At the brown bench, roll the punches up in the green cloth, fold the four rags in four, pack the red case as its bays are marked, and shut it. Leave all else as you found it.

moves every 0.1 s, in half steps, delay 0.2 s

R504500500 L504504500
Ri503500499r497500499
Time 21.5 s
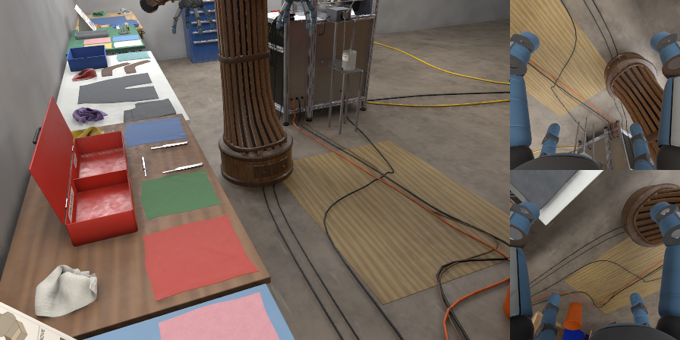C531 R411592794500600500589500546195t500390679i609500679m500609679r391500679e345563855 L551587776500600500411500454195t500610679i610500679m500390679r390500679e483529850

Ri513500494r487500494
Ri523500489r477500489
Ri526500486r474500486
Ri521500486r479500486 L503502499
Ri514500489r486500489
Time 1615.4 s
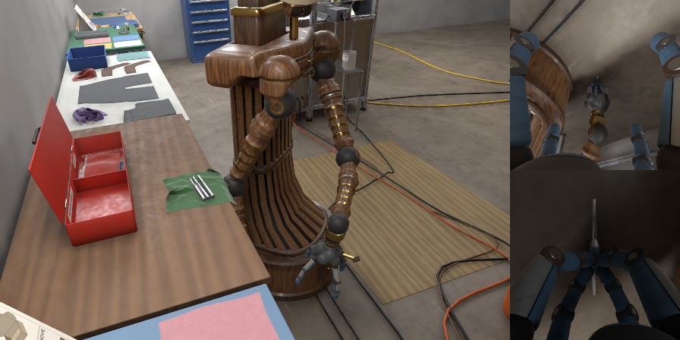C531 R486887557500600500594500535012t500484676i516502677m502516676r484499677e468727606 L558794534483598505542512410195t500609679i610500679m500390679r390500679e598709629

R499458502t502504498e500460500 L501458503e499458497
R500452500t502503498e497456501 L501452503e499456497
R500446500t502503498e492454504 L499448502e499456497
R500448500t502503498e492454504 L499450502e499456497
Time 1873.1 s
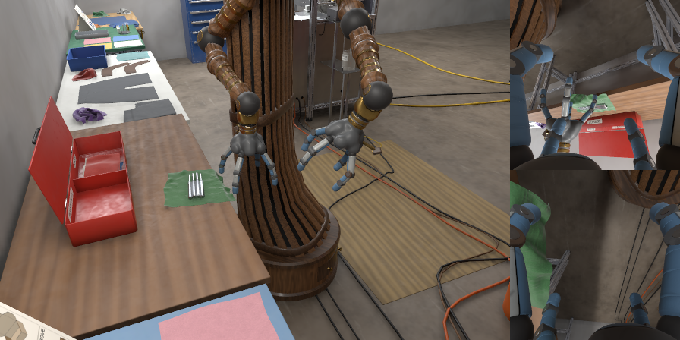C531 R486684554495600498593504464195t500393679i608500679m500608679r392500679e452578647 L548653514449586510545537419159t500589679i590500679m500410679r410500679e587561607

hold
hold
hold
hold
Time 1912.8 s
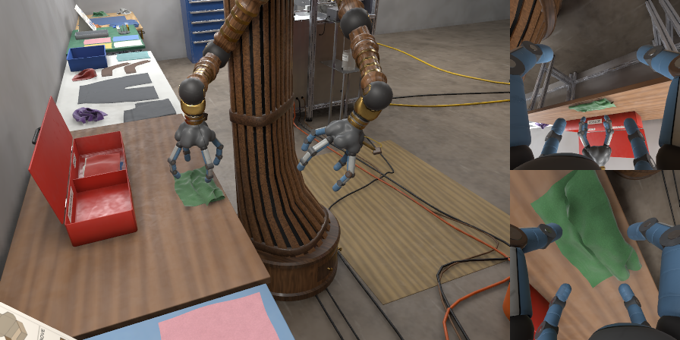C531 R444663535494600508555510417130t500425679i574500679m500574679r426500679e458591633 L548653514449586510545536419159t500589679i590500679m500410679r410500679e587561607

R497508503505534493500
R497508503505532493500
R499508504505532493500e510514480
R498508506505534493500e492500486
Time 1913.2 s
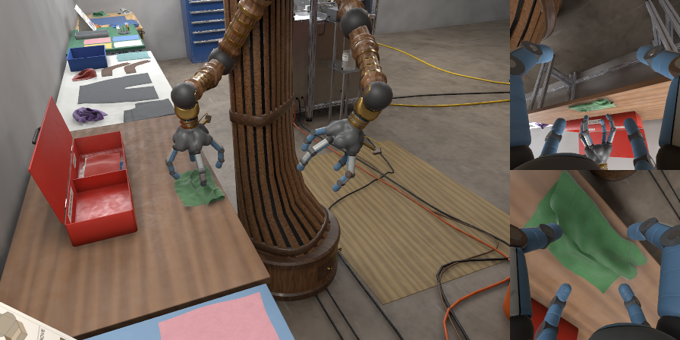C531 R444665535502599513532511406130t500425679i574500679m500574679r426500679e464596629 L547653514449586510545536419159t500589679i590500679m500410679r410500679e587561607

R497508503505534493500e481492489
R494508504505534491500e480490490
R496508505504532491500e481490493
R496508505503532493500e480488497
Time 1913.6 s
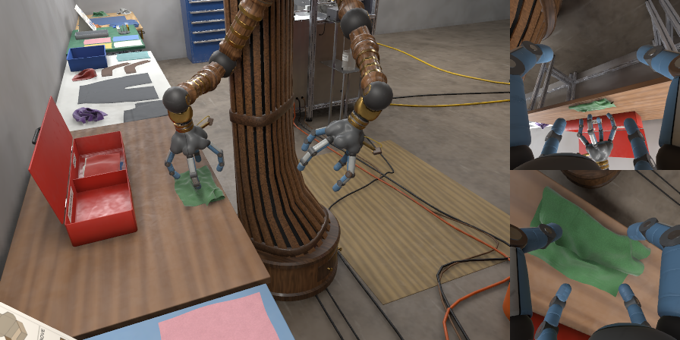C531 R444667536511598515508514401130t500425679i574500679m500574679r426500679e464597626 L548653514449586510545537419159t500589679i590500679m500410679r410500679e587561607

R496508505505534493500e480488497
R497508503505534493500e484490496
R496508505504534491500e495498496
R496508505503530493500e497500497
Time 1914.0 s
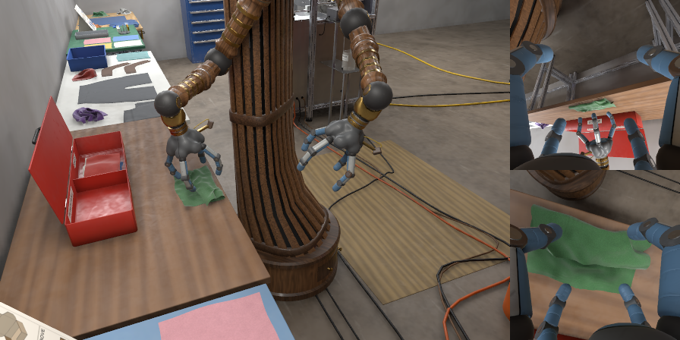C531 R443669536521597514484518403130t500425679i574500679m500574679r426500679e460594626 L547653514449586510545537419159t500589679i590500679m500410679r410500679e587561607

R499516504501518496500e490494498
R499522504501506498500e486490497
R500524504e491496495
R499522502
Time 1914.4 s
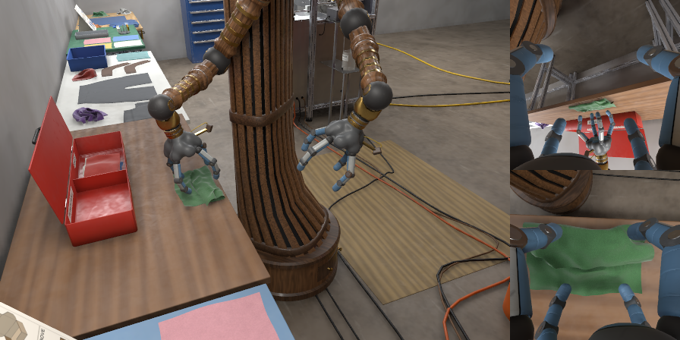C531 R443671536528595512465522409130t500425679i574500679m500574679r426500679e458594626 L547653514449586510545537419159t500589679i590500679m500410679r410500679e587561607

R499518502
R500512500
R501510503
R501510503
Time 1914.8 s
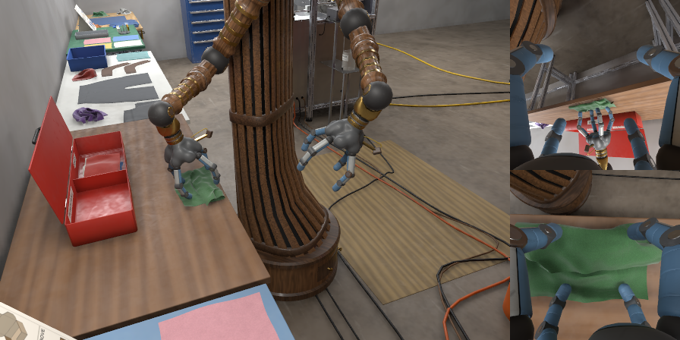C531 R443677536529595512465522409130t500425679i574500679m500574679r426500679e457593625 L547653514449586510545536419159t500589679i590500679m500410679r410500679e587561607

R501510503r499501500
Rm498502500
hold
Rr497503501
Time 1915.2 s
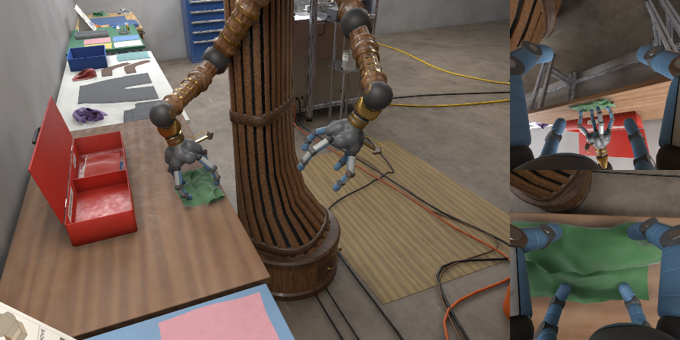C531 R443678536527595511464521409128t500425679i574500679m501573678r427499679e458593625 L548653515449586510545536419159t500589679i590500679m500410679r410500679e587561607

Rm497503501
R496508500m497504501
R490508498r496504501
R484508498m496506501
R482508497m495507501r494506501
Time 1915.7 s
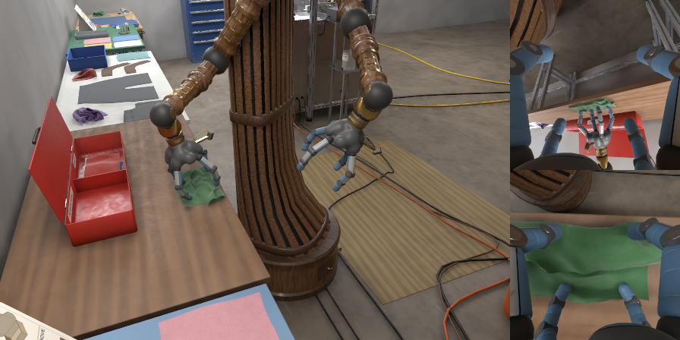C531 R442678536527596511464521409127t500425679i574500679m502572678r427497679e458593625 L548653515449586510545536419159t500589679i590500679m500410679r410500679e587561607

R481508495501496498500m495508501r493507500
R478508492501490498500m494509501r492507500
R476508491501488496500m494510501r491507500
R478508490501488496500m494511501
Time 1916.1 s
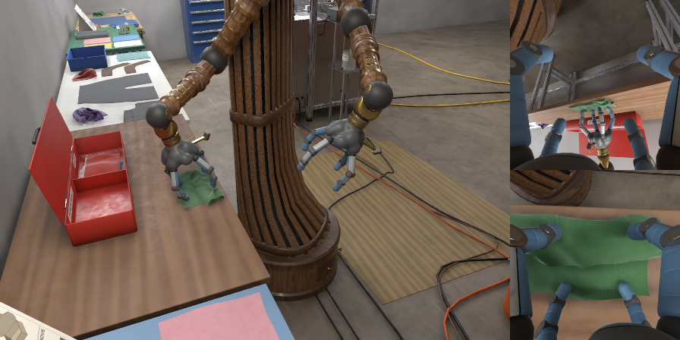C531 R439678535527596512465521409126t500425679i574500679m502571678r429498679e456593623 L548653515449586510545537419159t500589679i590500679m500410679r410500679e587561607

R482508491501484498500r491506501
R487508489501480498500m494513501
R490508488501476498500m494513501r491506501
R490510488501476496500m496514501
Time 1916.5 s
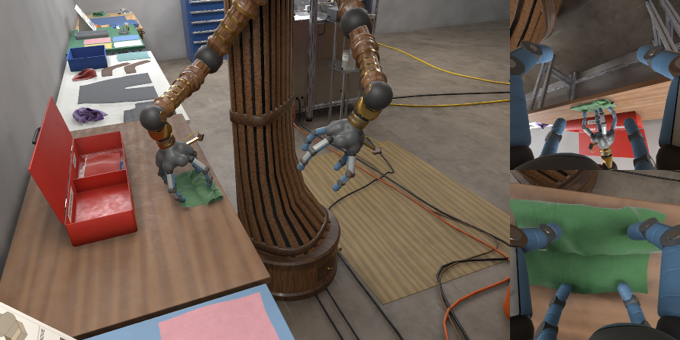C531 R435678532526595515475521406126t500425679i574500679m501571679r427499678e451590618 L548653515449586510545536419159t500589679i590500679m500410679r410500679e587561607

R492510488501476496500m497515500r493507500
R492510486501476496500m498516500
R495510485501476496500m499517500
R496510483501476496500r495506500
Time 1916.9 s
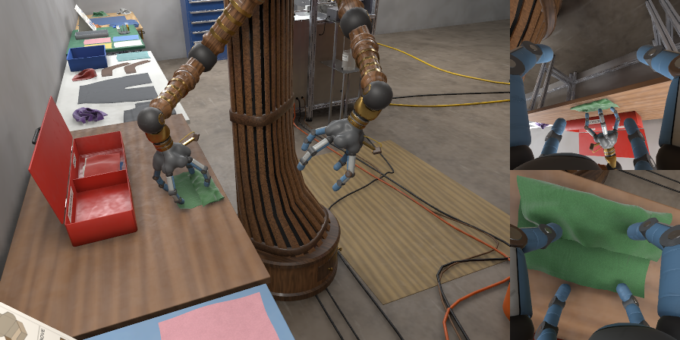C531 R433678530523596519491521403126t500425679i574500679m497571679r424499679e446587614 L547653515449586510545536419159t500589679i590500679m500410679r410500679e587561607

R497510484501474496500m500517500r496506500
R499510485501474496500m500517500
R499510485501476496500m501517500r497506500
R499510485501476496500m501517500r498505500
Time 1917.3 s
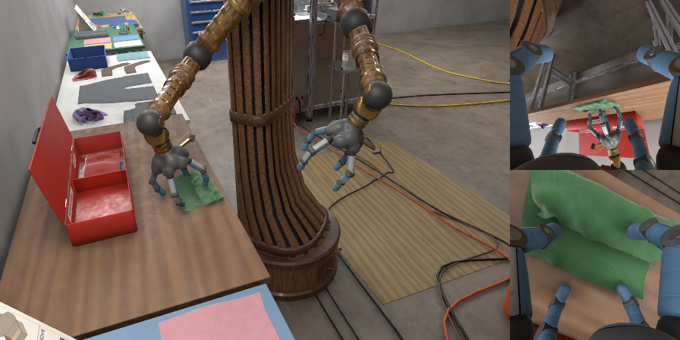C531 R431678527519596522508521403128t500425679i574500679m497572679r423500679e442585609 L547653515449586510545536419159t500589679i590500679m500410679r410500679e587561607

R501510485503474497500
R503510486503476497500r499505501
R504510491503484497500r499504501
Rr499503501
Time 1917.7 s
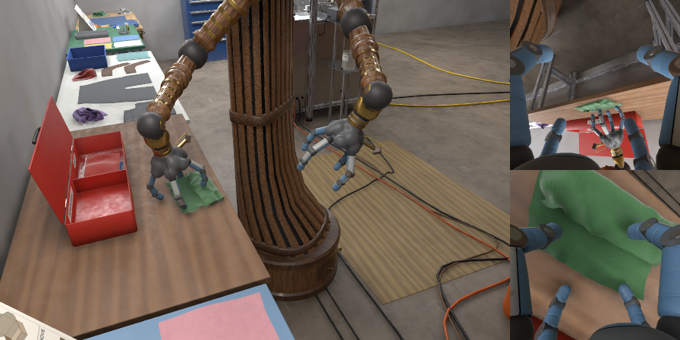C531 R430678524515596525524521405130t500425679i574500679m499575679r423502679e439582605 L547653515449586510545536419159t500589679i590500679m500410679r410500679e587561607

Rr499503500
Rm499515499
Rr499502500
hold
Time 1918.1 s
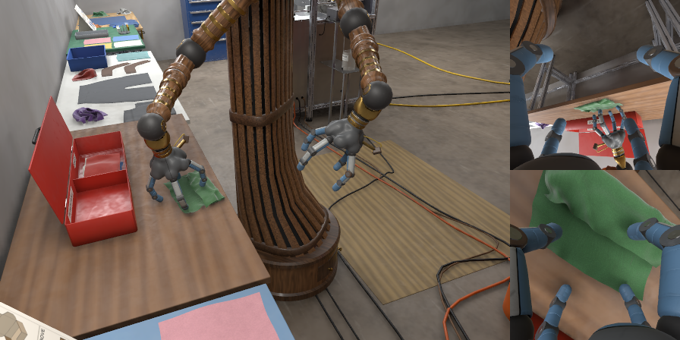C531 R429677523513596525530521407131t500425679i574500679m500576679r424502679e438581603 L547653515449586510545536419159t500589679i590500679m500410679r410500679e587561607

R506510500m499513500
Rm499512500r500502501
Rr500502501
Rm498511500r500502500
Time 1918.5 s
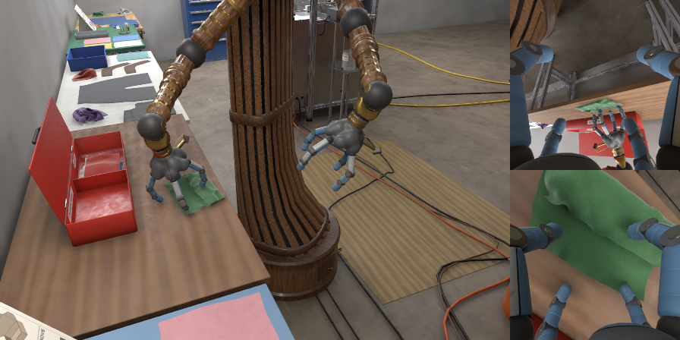C531 R430678523513596525530520407133t500425679i574500679m501577679r424501679e438581603 L547653515449586510545536419159t500589679i590500679m500410679r410500679e587561607

Rm498510500r501502500
Rr501502500
Rm498509500
Rm498508500r501501500
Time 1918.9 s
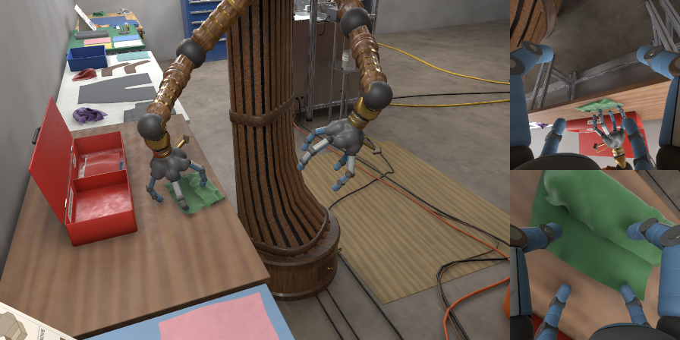C531 R430678522513596525531520407133t500425679i574500679m501578679r424501679e438581603 L547653515449586510545536419159t500589679i590500679m500410679r410500679e587561607

R506502502
R506490502m497507501r502501501
R504476501m498506501
R501468503m500498500r501499500
R507470511499506502500t500503500i498500500m502495500r502499500
R520482520493520506500m502490499
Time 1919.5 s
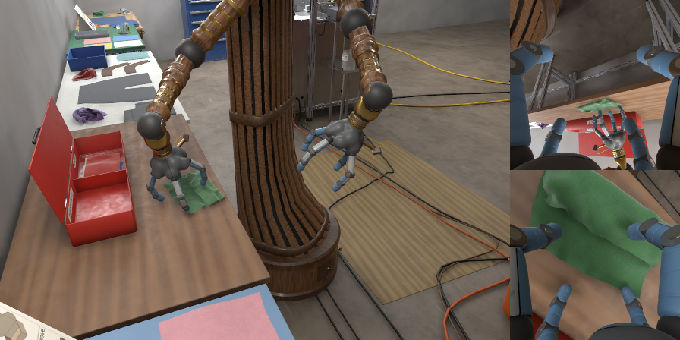C531 R430675522514595527531521407139t500425679i574500679m498584679r425501679e437581603 L547653514449586510545537419159t500589679i590500679m500410679r410500679e587561607

R530490528490528509500t500504500i496500500m501489500r504499500
R534492528488530510500i496500500m500498500
R533492527488530510500t500507499i490500499m500495500r510500499
R533494525489530511500t500503500i497500500m500496500r503500500
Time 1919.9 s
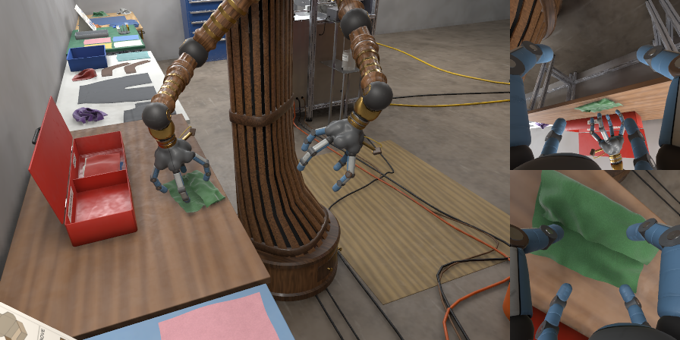C531 R434671525513597521519518403127t500428679i572500679m500575679r428500679e441583612 L547653514449586510545537419159t500589679i590500679m500410679r410500679e587561607

R533494525489530511500t500504500i497500500r504500500
R533494525489530511500m500495500r501500500
R525494520490522509500m500495500
R511496511t500503500i495500500r505500500e496490516
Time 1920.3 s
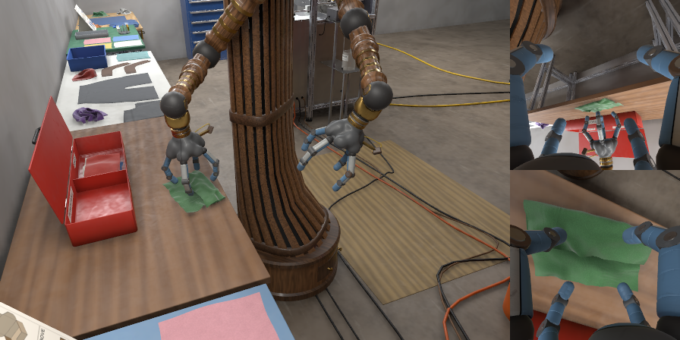C531 R441670530507599509494510401118t500433679i567500679m500570679r434500679e451588626 L547653514449586510545537419159t500589679i590500679m500410679r410500679e587561607

R500498504500502500500t500507499i490500499m500492499r510500499e467474498
Rt500500501i500501500m500499500r499500500e460470492
R500500504500502500500t500500501i501500500m500498500r499500500e473478498
R514496514494512504500t500499500e516504521
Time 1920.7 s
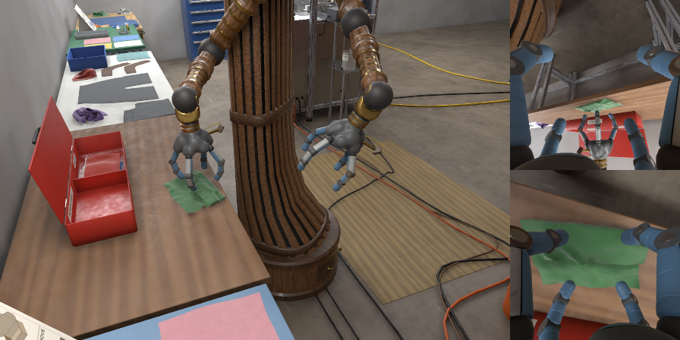C531 R445669532503600505484505401108t500437678i562500678m500565679r439500679e452586632 L548653515449586510545537419159t500589679i590500679m500410679r410500679e587561607

R524494522491522507500e545520538
R520492516492516505500
R508496507
hold
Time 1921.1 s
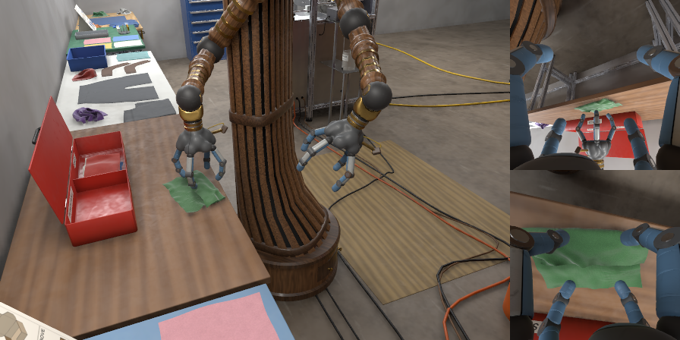C531 R447669534501600501475501403106t500438679i563500678m500563679r438500679e454586637 L547653514450586510545537419159t500589679i590500679m500410679r410500679e587561607

hold
hold
R501498503
hold
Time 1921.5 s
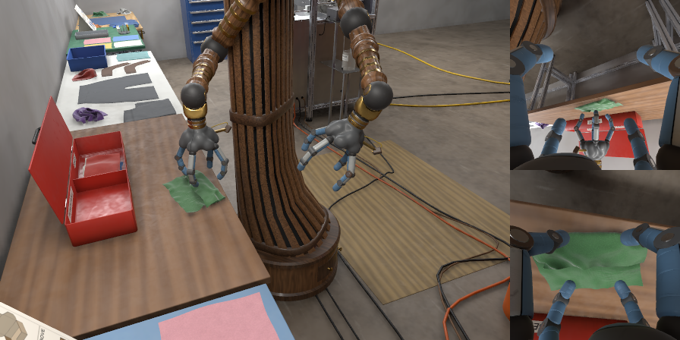C531 R448668535500600500473500404106t500438679i563500678m500563679r438500679e456586638 L547653514449586510545537419159t500589679i590500679m500410679r410500679e587560607

hold
R501498503
hold
hold
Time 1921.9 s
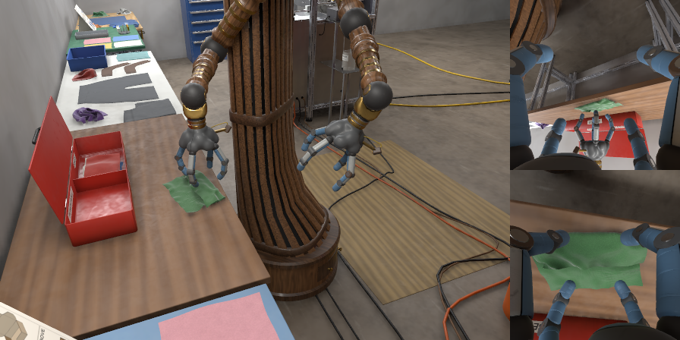C531 R448668535500600500473500404106t500438679i563500678m500563679r438500679e456586639 L548653514449586510545536419159t500589679i590500679m500410679r410500679e587561607

hold
R502516501501502498500
R502536501i499500500m500499500r501500500
R503544499501500496500t500504499i495500499m500494499r506500499
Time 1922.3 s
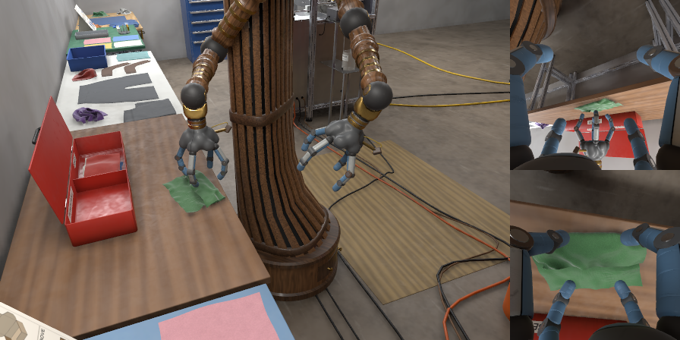C531 R448668535500600500473500404106t500438679i563500678m500563679r438500679e456586638 L547653514449586510545537419159t500589679i590500679m500410679r410500679e587561607

R503540499t500500501i500500501m500499500r501500500
R502526501501502498500r499500500
R501514503t500499501i502500501
R499510502
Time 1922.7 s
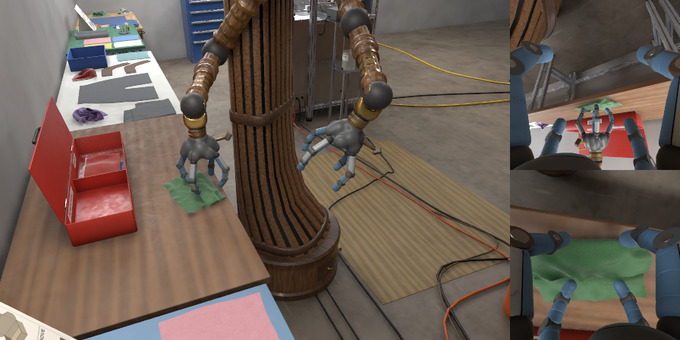C531 R449677534502600501473502404101t500440678i560500678m500560678r441500678e457589636 L548653514449586510545536419159t500589679i590500679m500410679r410500679e587561607

R499510504
R499508504
R499508502
R499508502
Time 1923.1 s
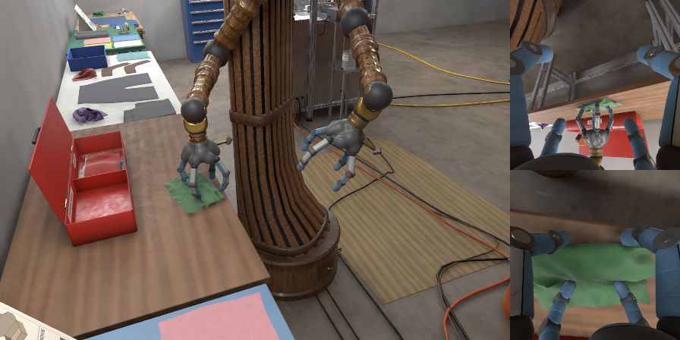C531 R449680534503600501472502404104t500438679i562500679m500562679r439500678e458589635 L548653514449586510545537419159t500589679i590500679m500410679r410500679e587561607

R501508503
hold
R501506503
Rr500501501
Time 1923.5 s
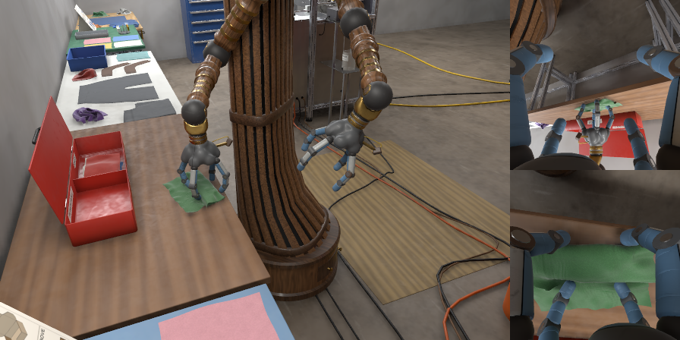C531 R449681534502600501472502404104t500438679i562500679m500561679r439500678e458590635 L548653514449586510545537419159t500589679i590500679m500410679r410500679e587561607

hold
Rr499501502
R497504501501502498500
R496504500501506498500m500501501
R493504502501510496500
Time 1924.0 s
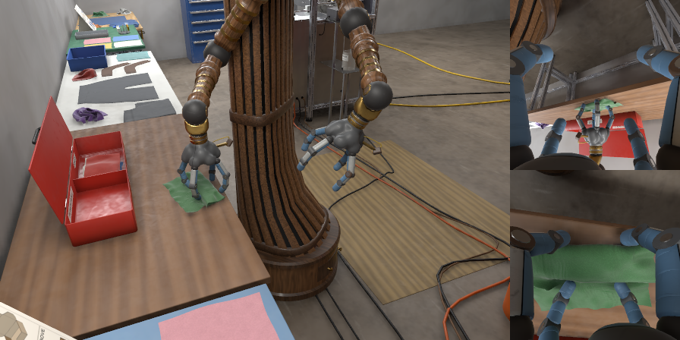C531 R449681534501600501471501404104t500438679i562500679m500561679r439500678e458590635 L547653514449586510545537419159t500589679i590500679m500410679r410500679e587560607

R493504502500510496500
R493506502499510497500r496501501
R491506501501510498500m498502500r495501501
R490506503501510498500m498502500r493501501
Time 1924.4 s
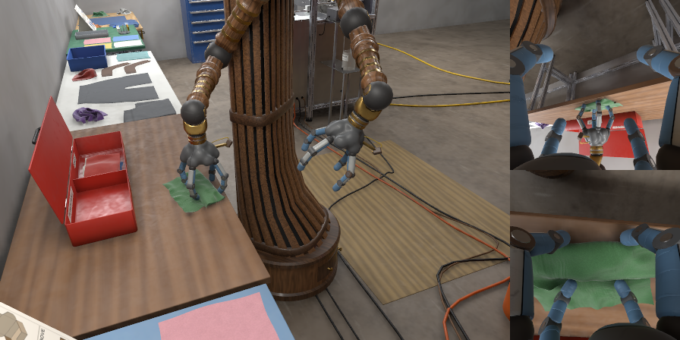C531 R448681533501600501465501406103t500438679i562500679m501561679r442500679e459591635 L548653514449586510545537419159t500589679i590500679m500410679r410500679e587560607

R490504503499510497500
R490504503499510497500r492500502
R489504500501510498500i499501499
R491504501501510498500r492500501
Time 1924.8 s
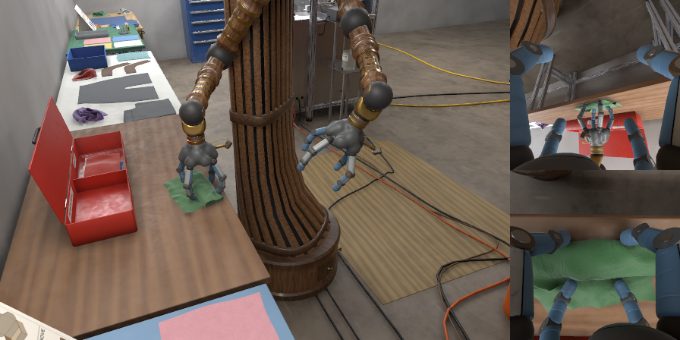C531 R447681533501600501459501409104t500438679i563499679m500562679r441501678e461592634 L548653514449586510545537419159t500589679i590500679m500410679r410500679e587561607

R491506501499508497500r492500501
R489506502499510497500i499501500
R489504502499510497500r492500502
R490504503499510497500r492501502
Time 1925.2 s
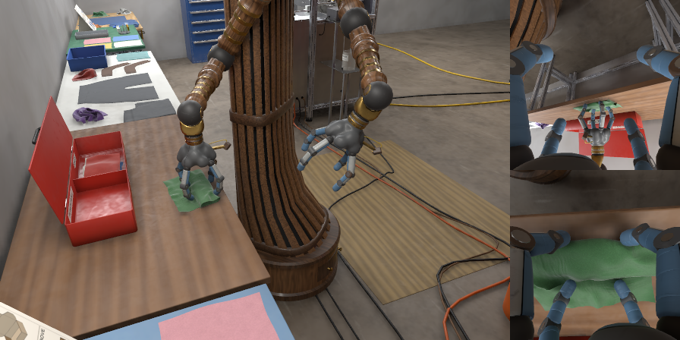C531 R445681533501600501453501412103t500438679i562500678m500561679r440500678e462593633 L548653514449586510545537419159t500589679i590500679m500410679r410500679e587561607

R490504503499510497500r492501502
R490506503499510497500r492501502
R491506501499510497500
R491506501499510497500r491501501
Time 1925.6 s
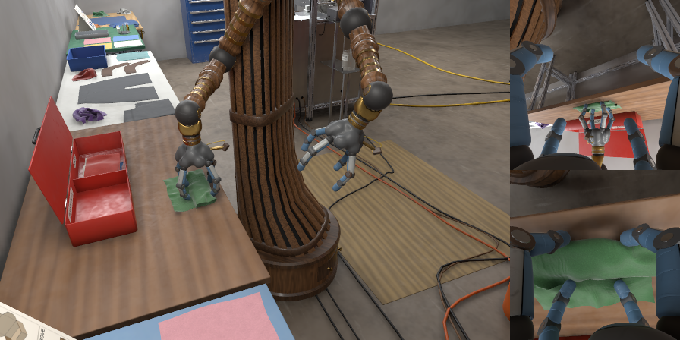C531 R443681532502600501446501416104t500438679i562500679m500562679r439500679e463594633 L548653514449586510545537419159t500589679i590500679m500410679r410500679e587561607

R490506503499510497500i498500500
R489506502499508497500m499502501r491501502
R489506502499508497500
R490506503499510497500r492502502
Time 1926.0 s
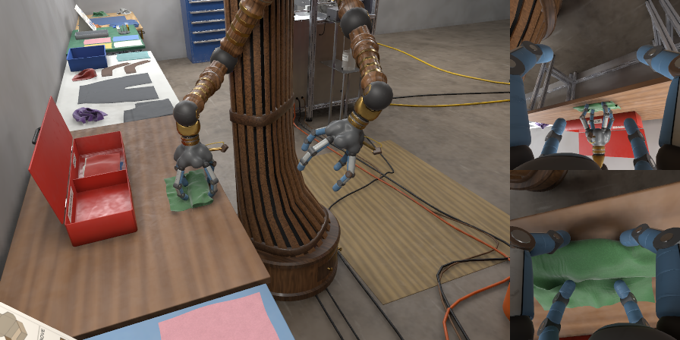C531 R442681532502600501441502420104t500438679i562500679m500561679r438500679e465595632 L548653514449586510545537419159t500589679i590500679m500410679r410500679e587561607

R490506503499510497500
Ri500501500m499503500
Rr493502501
hold
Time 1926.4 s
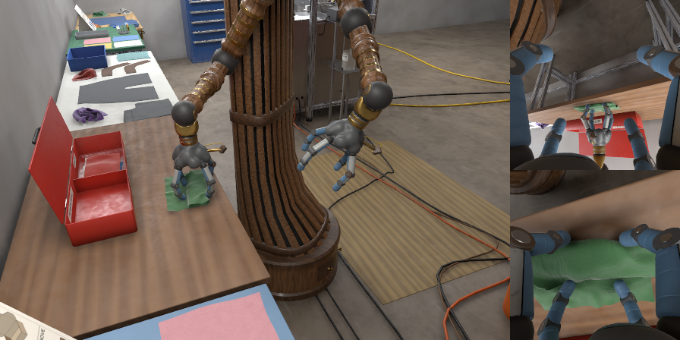C531 R441681531502600501436502423103t500438679i561500679m500561679r437500679e466596631 L548653514449586510545537419159t500589679i590500679m500410679r410500679e587561607

hold
Re489494500
Re476486502
Rm500502501e467480503
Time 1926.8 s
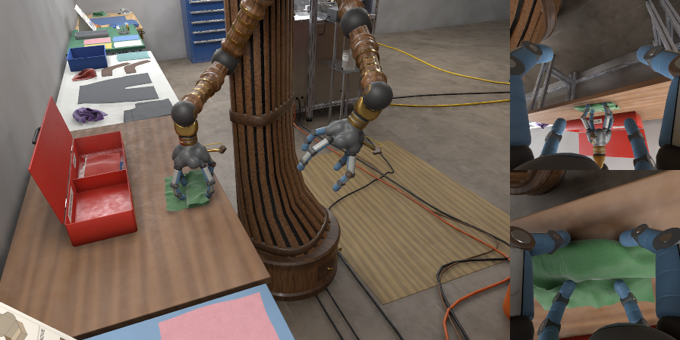C531 R441681531502600501436502423104t500438679i561500679m500562679r437500679e466596631 L548653514449586510545537419159t500589679i590500679m500410679r410500679e587561607

Ri500500501r494502502e463476501
R497506503499502497500e468478501
R497506503498506493500e484490496
R499506504499512491500i500501500
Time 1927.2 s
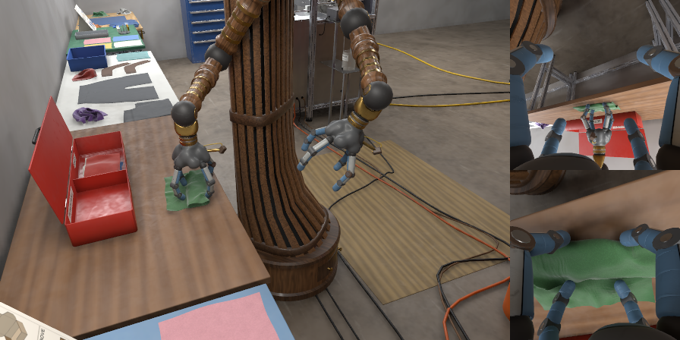C531 R441681532501600501435501424104t500438679i562500679m500562679r437500679e460592632 L548653515449586510545537419159t500589679i590500679m500410679r410500679e587561607

R503508503498514493500
R503508503498514495500m499502500r495500501
R504508506498514495500i500501499m498502500r496497501
R504508506498516495500
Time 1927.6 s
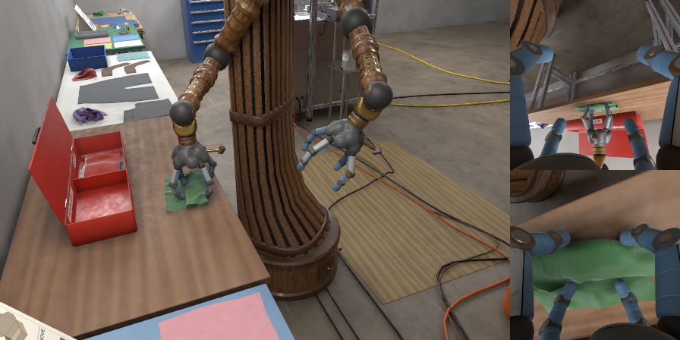C531 R441681531503600501430503429104t500438679i562500680m501562679r436504679e458592632 L548653514449586510545537419159t500589679i590500679m500410679r410500679e587561607

R505508504498516495500i499500499r497494501
R506508502498514495500r498494501
R505508504498514495500m499500500r499493501
R505508504497516497500r500493501
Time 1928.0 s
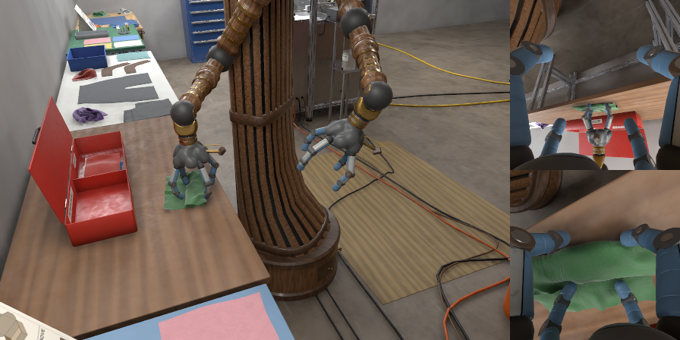C531 R442681531504600500423503437105t500438679i562500679m500563679r435504679e461593632 L547653514449586510545537419159t500589679i590500679m500410679r410500679e587561607

R507508503497516497500r501493501
R507508503498516495500m499499500r501493501
R507508503498516495500r502493501
R506508502498516495500r502494501
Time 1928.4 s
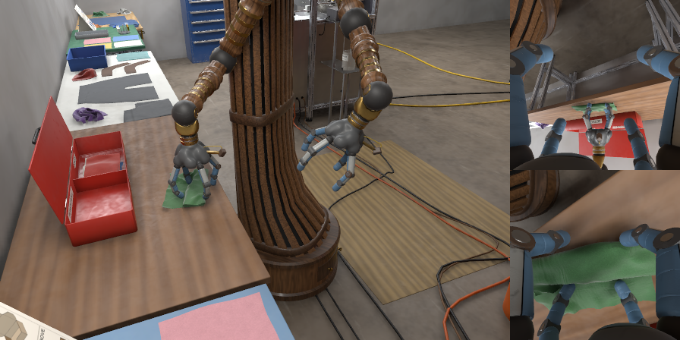C531 R442681531503600500417502444105t500438679i561500678m500563679r435502679e464595632 L547653514449586510545537419159t500589679i590500679m500410679r410500679e587561607

R508508501497516497500m499499500r503495501
R508508501497516497500m499498500
R508508501498516495500r503496501e504502501
R506508502495516496500r503496501e495496502
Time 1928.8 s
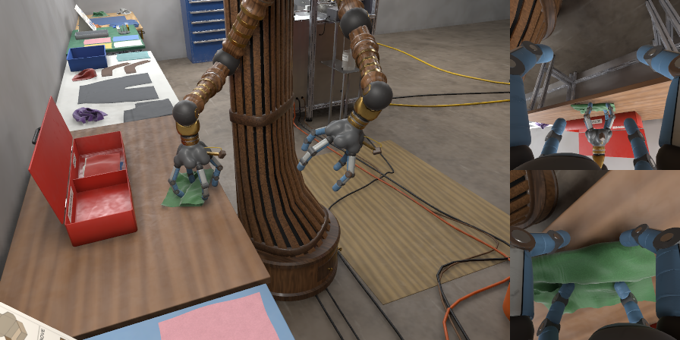C531 R443681531503600500411502454105t500438679i561500678m499563679r436499679e467597632 L547653514449586510545537419159t500589679i590500679m500410679r410500679e587561607

R506508502495514496500e496496505
R508508501495514496500r503496501e499498504
R509508499495516496500m501500500e506502500
R509508499495516496500e513506500
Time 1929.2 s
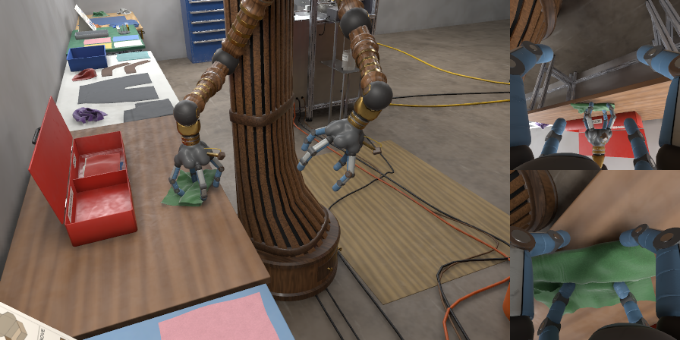C531 R444681531503600500407503463103t500438679i561500678m499561679r438499679e466597632 L547653514449586510545536419159t500589679i590500679m500410679r410500679e587561607

R509508499495516496500r502497500e508506501
R509508499495514496500e503502503
Re501500503
R506508500497504497500
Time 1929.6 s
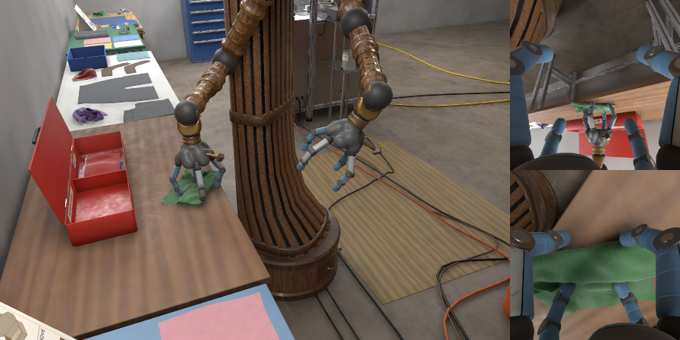C531 R445681531503600499404503474104t500438679i561500678m501562679r439499679e467597632 L547653515449586510545536419159t500589679i590500679m500410679r410500679e587561607

Rr501497501
Rm498499501
Rr500498501
hold
Rm498498500
hold
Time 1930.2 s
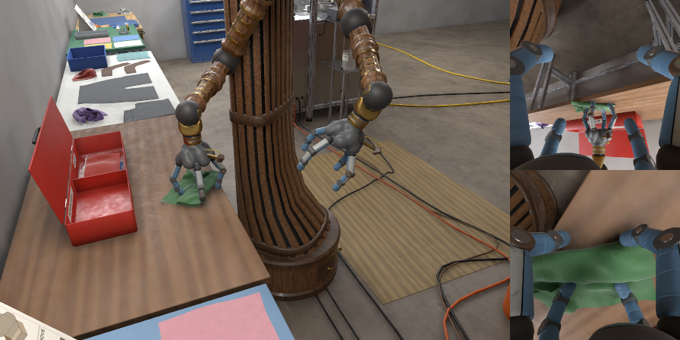C531 R445681531503600499403502476105t500438679i561500678m500563679r439499679e466596632 L547653514449586510545537419159t500589679i590500679m500410679r410500679e587561607

R504508500495508496500e504500501
R505508498495516496500m499498500e502500501
R507508498497520497500r500497501e500500500
R507508498497520497500e500500500
R508506496495520496500r500496501e508504501
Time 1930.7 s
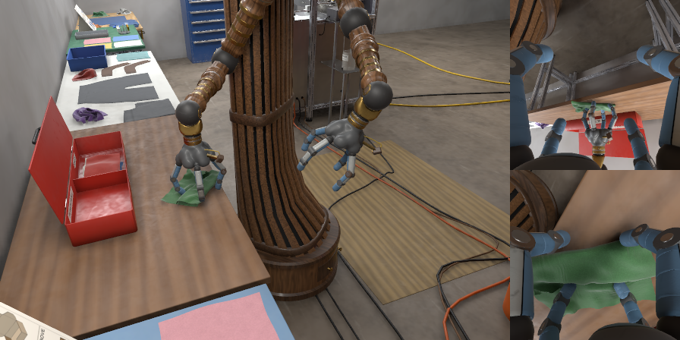C531 R445681530503600499402502481104t500438679i561500678m499562679r438501679e466596632 L547653514449586510545536419159t500589679i590500679m500410679r410500679e587561607

R508506496495520496500
R507508498495520496500r501495501e515510499
R506508496496520499500e506504500
R506508496496520499500e509506499
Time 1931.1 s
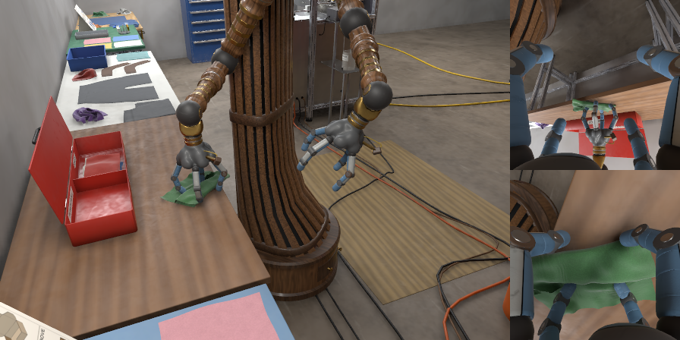C531 R446681530503600498400503495103t500438679i561500678m500561679r438501679e466597632 L547653514449586510545536419159t500589679i590500679m500410679r410500679e587561607

R506508496494520498500e517510500
R506506496494520498500e515508501
R506506496494520498500m499500500r500495501e508504501
R504508495494520498500r500495501
